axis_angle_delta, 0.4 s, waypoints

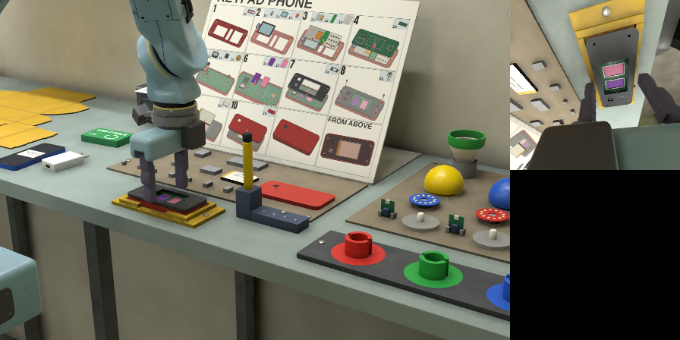R 442 -114 31, -1 0 -100, -100 0 1, 57. Base. Camera -332 -830 421, 76 56 -34, 59 -81 -2

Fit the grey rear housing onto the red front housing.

position: -1.1 0.0 0.1
